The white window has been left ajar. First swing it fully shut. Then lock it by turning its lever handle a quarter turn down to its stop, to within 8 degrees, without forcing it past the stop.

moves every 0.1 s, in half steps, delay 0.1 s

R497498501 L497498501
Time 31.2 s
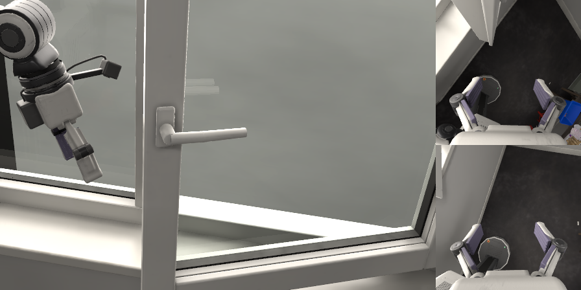C531 R449635320554582518517510402096e342595326 L460625441534594494545479413096e366595457

L500498500501496498500
L504498500503490493497
L514498498509480486500
L524498496514470480497
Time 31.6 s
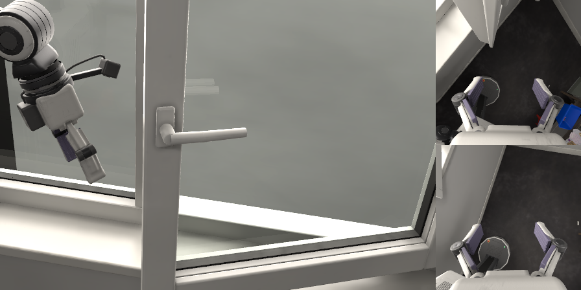C531 R449635320554582518517510402096e342595326 L461625441537593498549479415093e366595456

L536498495517460475500
L546498497517454468496
L554498499515452463500
L559500502514452462495
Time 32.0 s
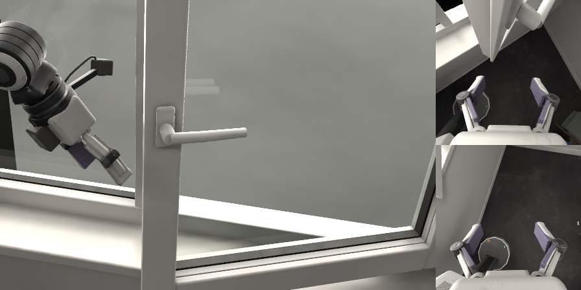C531 R449635320554582518517510402096e342595326 L469625440551584521567477430086e366596447

L564500504513452460500
L568500506512454457494
L570500507511456454500
L569498509511458450495
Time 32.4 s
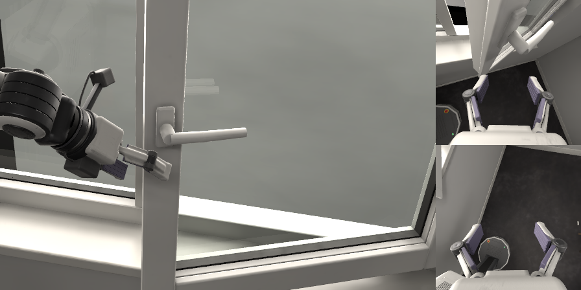C531 R449635320554582518517510402096e342595326 L483625441561565546578461452076e373600437

L565498509512462448500
L557494510512466448495
L552492512513470449500
L545490513514472447496
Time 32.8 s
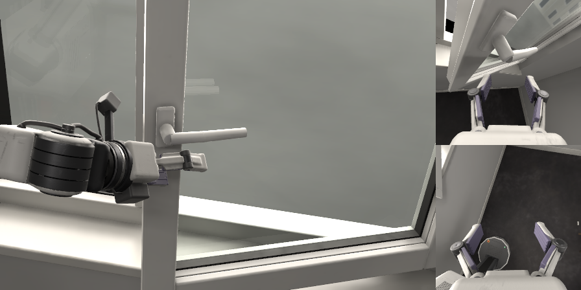C531 R449635320554582518517510402096e341595326 L497625442564538567571437468066e385608430

L539490512517476446500
L532488511520478445497
L527488508520480445500
L521488508520482443497
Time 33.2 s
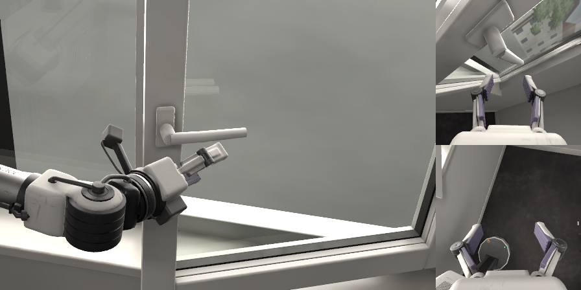C531 R449635320554582518517510402096e341595326 L505623444560507580549418470060e396617427

L514490507520484445500
L510492507519488447500
L506494507516492457500
L500494504512496470500
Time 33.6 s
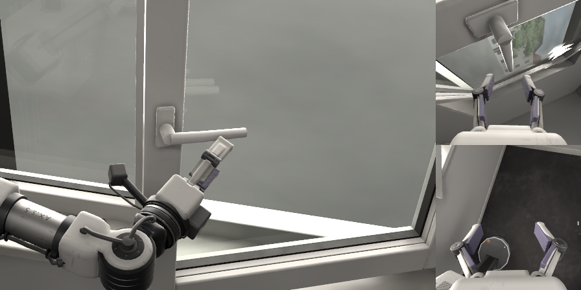C531 R449635320554582518517510402096e341595326 L509621444549476584519409463057e406628426

L496496505506498483500
hold
hold
hold
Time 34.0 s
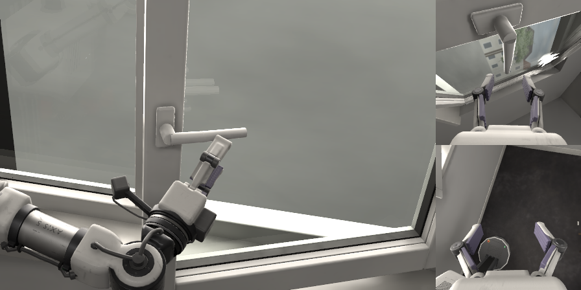C531 R449635320554582518517510402096e341595326 L509620444545468583510409459057e410632426

hold
hold
hold
L496498505
L495496506
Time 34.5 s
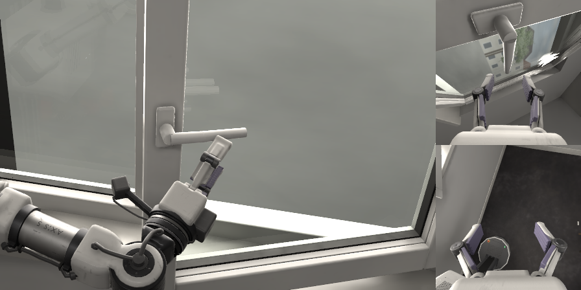C531 R449635320554582518517510402096e341595326 L509621444545468583511409459057e410632426

hold
hold
hold
L499496511500500500496
L506494520500498500493
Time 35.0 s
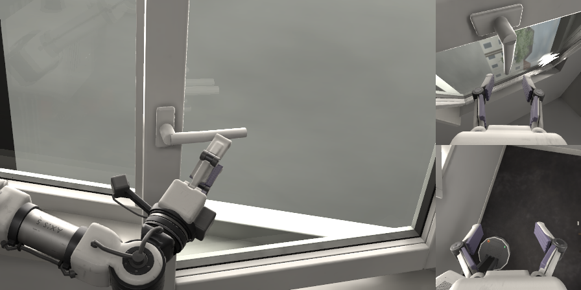C531 R449635320554582518517510402096e341595326 L509620445545468583511409459057e410632426

L511490536
L519486549500500500496
L523484555
L522484552500500500496
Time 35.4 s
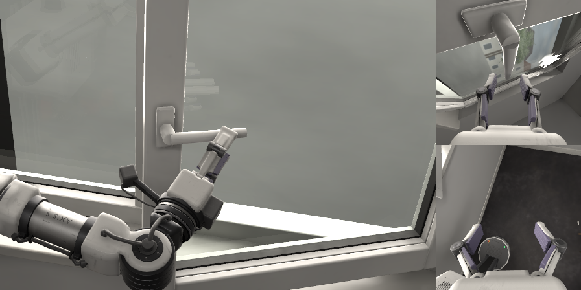C531 R449635320554582518517510402096e341595326 L511618451544468584511409459046e412633430

L514486540
L508490526501500498460
L501494512503500499460
L497496505502500501469
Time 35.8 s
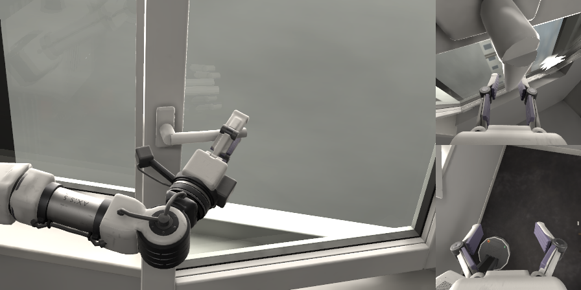C531 R449635320554582518517510402096e341595326 L516616459544468584511409460031e415635435

hold
hold
hold
L494500513
L491500524499502497500
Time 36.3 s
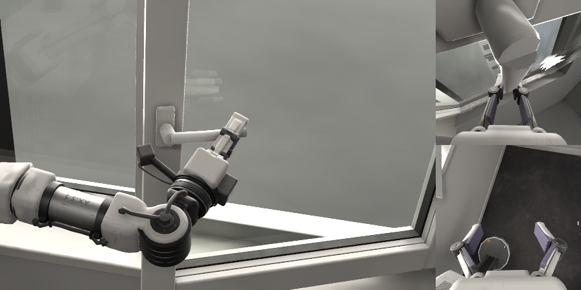C531 R449635320554582518517510402096e341595326 L516615460544467584511410459016e415635436

L484500543500502496500
L480500561500502496500
L476498584501502494500
L475498599500502491500
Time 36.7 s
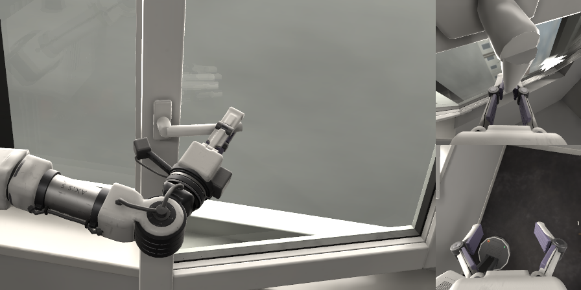C531 R449635320554582518517510402096e341595326 L514615466545466583509410458016e412628440

L476498606500502491500
L480498608500502491500
L486498604500502491500
L490498599499502493500
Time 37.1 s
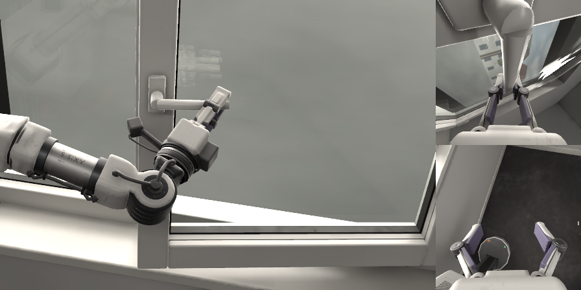C531 R449635320554582518517510402096e341595326 L509616486545463581503410457016e408620453

L493498590499504493500
L495498580499504493500
L498496565498502495500
L499496553498502495500
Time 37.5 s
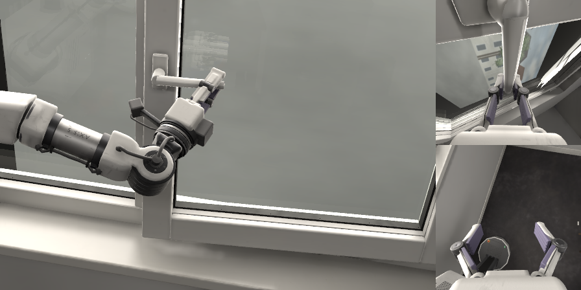C531 R449635320554582518517510402096e342595325 L508616505546461580497410457016e406619468

L499496539
L499496526499502497500
L499496515
L498496508
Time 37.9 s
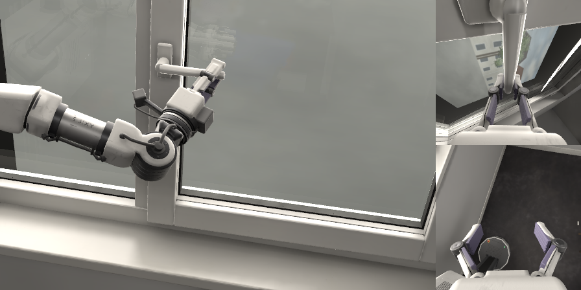C531 R449635321554582518517510402096e342595325 L508616514546460579494409458016e406619475

L499496506500502500500
L498496508
L498496508
L498496508500502500500
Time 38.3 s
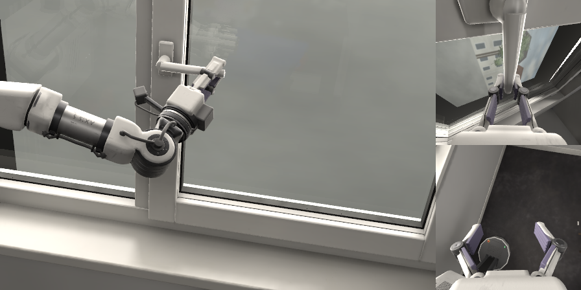C531 R449635320554582518517510402096e341595325 L509616516547460579494409458016e406619477

L499496511
R496498503 L500496513
L499496515
L499496515499502497500
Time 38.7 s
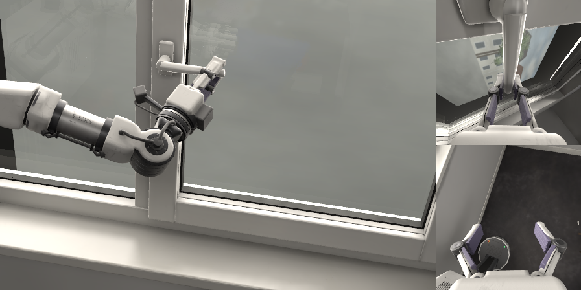C531 R449635320554582518517510402096e341595326 L509616516548460578493410458016e405619478

hold
R497498505
hold
L499502515500500504500
L499514515501500516500
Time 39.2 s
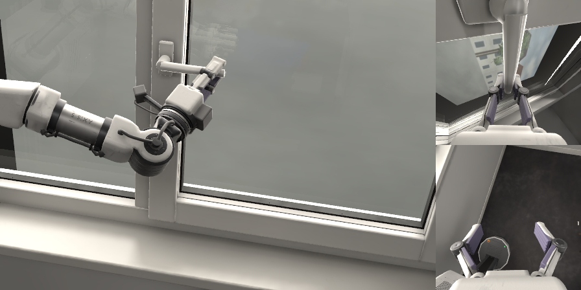C531 R449635319554582518517510402096e341595325 L509616516549460577493410458016e405619478

L498530514505498531500
L495548515506496547500
R500498509 L490566515508498557500
L483572516507498561500
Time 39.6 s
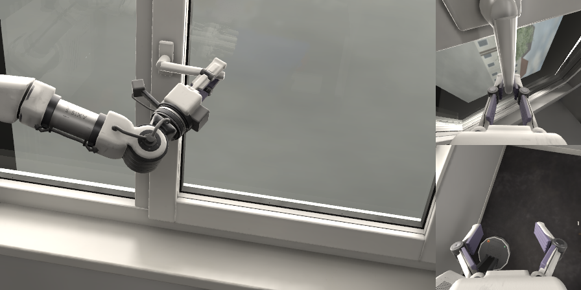C531 R448635319554582518517510402096e341594325 L509618517555466576508411454018e402617480

L476570517507498561500
L472564518507496561500
L465560517507496559500
L461556517507496559500
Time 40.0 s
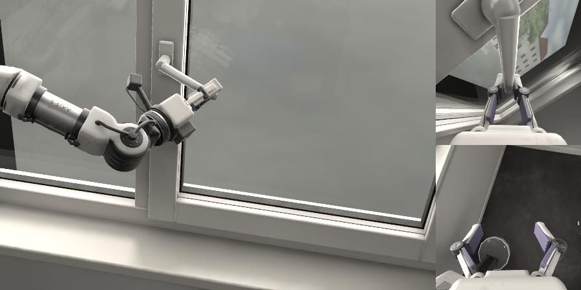C531 R449636319554582518517511402096e341595326 L506628517565484574540424449017e395612485

L455552516509496560500
L450546516509496560500
L446542516509496560500
L444534515507496559500
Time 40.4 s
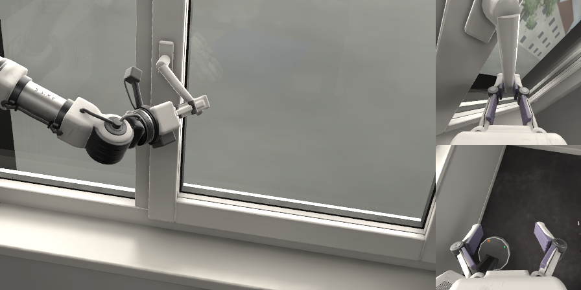C531 R449636319554582518517510402096e341595326 L499636518567505574566449444017e388609488

L441528516508496557500
L441522516509498555500
L444516515509498551500
L451512514507498541500
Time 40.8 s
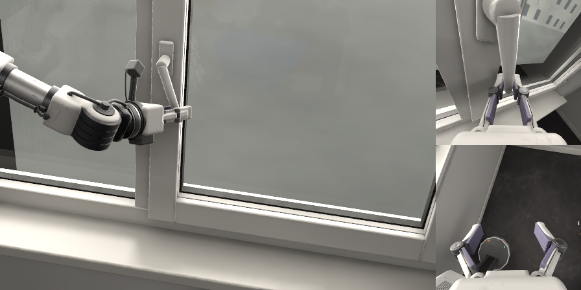C531 R449636320554582518517510402096e341595326 L491641519561525575579480443017e381606490

L460508514505498531500
L468506511505498522500
L472504511503496517500
L475504510503496512500
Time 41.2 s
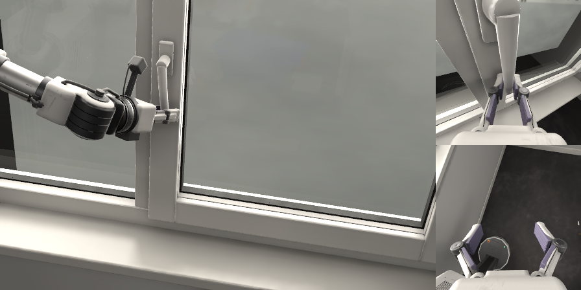C531 R449636320554582518517510402096e341594326 L486642520555534576581498442017e378604491

L477504511504498511500
hold
hold
hold
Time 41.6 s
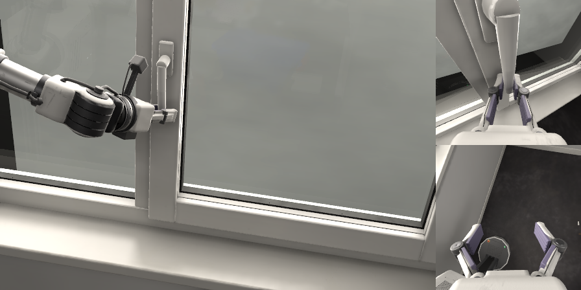C531 R449636320554582518517510402096e341594326 L485642520553536577582503442017e378604491

L487502505501498498540
L489502499498498495540
L489498495500498496540
L494496484501498498538
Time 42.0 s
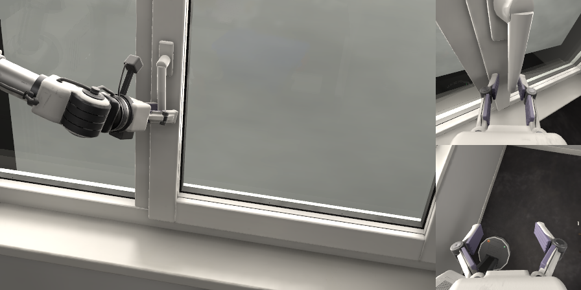C531 R448635321554582518517510402096e341595326 L482642521553536577582499443050e377604491

L496494467502500501500
L488488455
L473482445
L460478439
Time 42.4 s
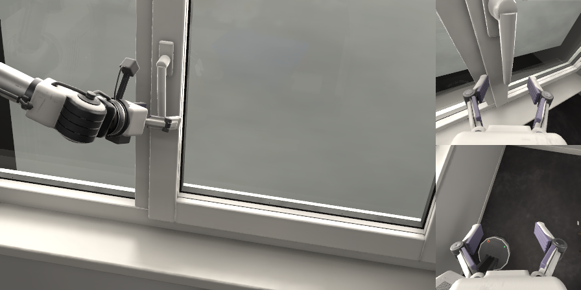C531 R449635320554582518517510402096e342595325 L482641514553535577582500443075e377602486

L456476439
L461478442
L472486451
L482490463
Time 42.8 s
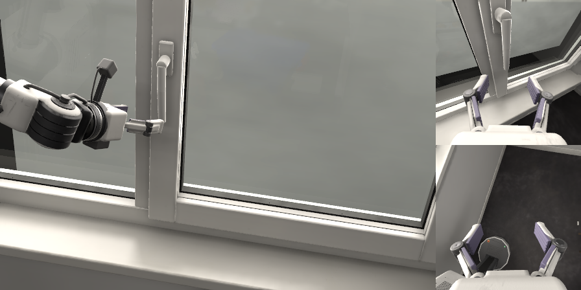C531 R448635320554582518517510402096e341595326 L474637502553534577582500443075e370597474

L488494479
L490494489
hold
hold
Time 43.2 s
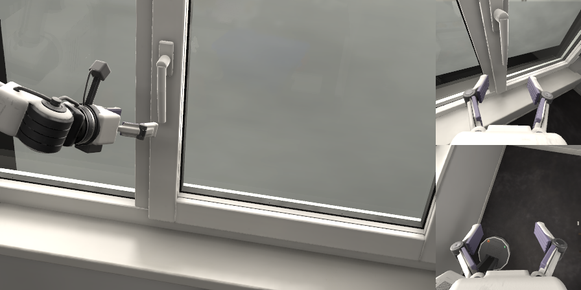C531 R449635320554582518517510402096e342595326 L472636497553535577582500443075e368596469

hold
hold
hold
hold
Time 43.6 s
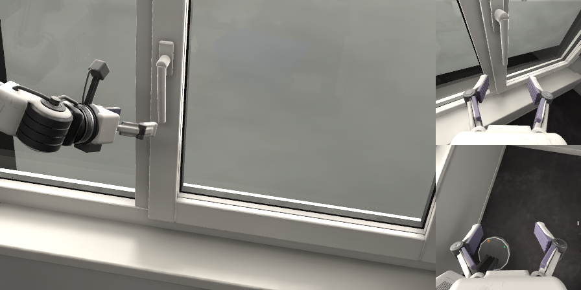C531 R449635320554582518517510402096e342595326 L472636497553535577582500443075e368596469

L496498498
L495498496
hold
hold
hold
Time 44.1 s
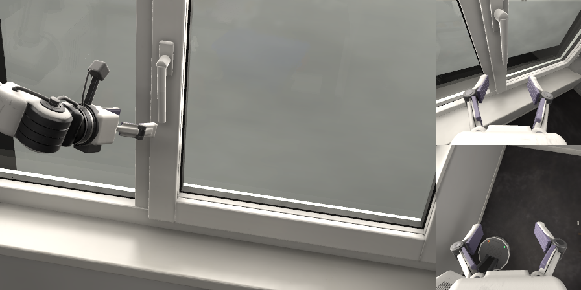C531 R449635320554582518517510402096e342595326 L472636497553535577582500443075e368596468

hold
L497498501
hold
hold
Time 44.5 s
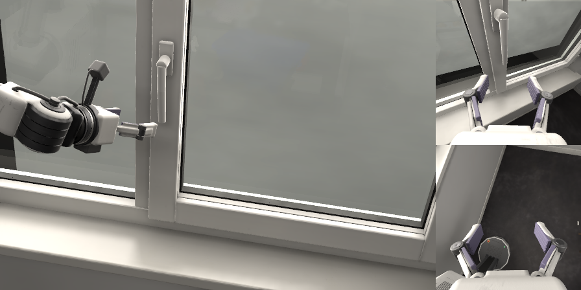C531 R449635320554582518517510402096e342595326 L472636497553535577582500443075e368596468

hold
hold
hold
hold
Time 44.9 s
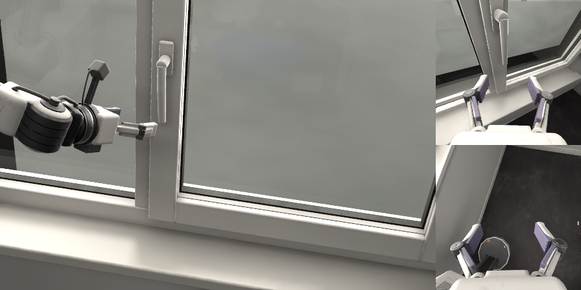C531 R449635320554582518517510402096e342595326 L472636497553535577582500443075e368596468

done
